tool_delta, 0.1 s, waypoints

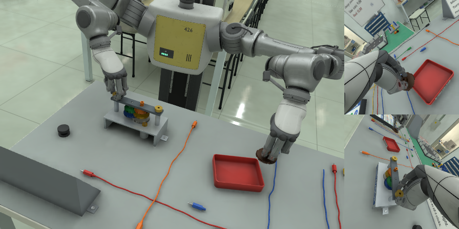R -126 525 768, -1 100 1, 62 1 -78, 15, tips 16 34 134, 26 66 135, 6 64 135, -11 46 60. L 320 519 548, 0 100 0, 36 0 93, 9, tips 16 -36 134, 26 -63 136, 7 -61 136, -11 -46 63. Camera 648, 7 61 79, 99 -11 0

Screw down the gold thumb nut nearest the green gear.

R501500500499500585486t501516495i498491497m500492497r500501500 L500500501500500498491t500494498i500504499m500502499r500501501
